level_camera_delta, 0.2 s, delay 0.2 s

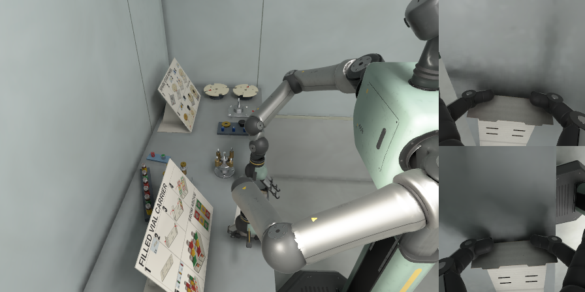R 137 950 891, -4 99 -11, 97 1 -23, 49, tips 0 -34 129, 23 102 130, 0 33 132, -23 102 130. L 92 947 653, 1 99 12, -99 0 14, 47, tips 0 33 129, 23 -102 129, 0 -32 130, -23 -102 129. Base. Camera 1808, -1 62 79, 100 1 0

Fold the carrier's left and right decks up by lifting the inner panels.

R497488488500500500501t500500500i500500500m500500500r500500500 L501488512499500500501t500500500i500500500m500500501r500500500 B500500500
